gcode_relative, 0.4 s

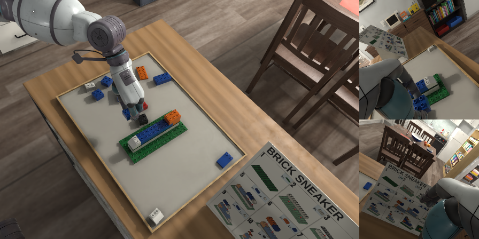R 671 -453 363, 0 0 -100, 100 0 0, 119, tips 21 -14 152, 30 130 154, 6 130 155. L 710 103 101, 0 -4 -100, -10 99 -4, 12, tips 21 -35 153, 24 -80 154, 9 -54 81. Base. Camera 505 -319 848, 37 36 -85, 82 -56 12

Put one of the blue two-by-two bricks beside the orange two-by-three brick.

T2 G91 G1 X62.9 Y-61.7 Z9.0 A0.0 B0.1 C-0.8 S0.0
T2 M100 (thumb) 1.3 0.4 0.8
T2 M100 (middle) 0.0 -1.2 -1.0
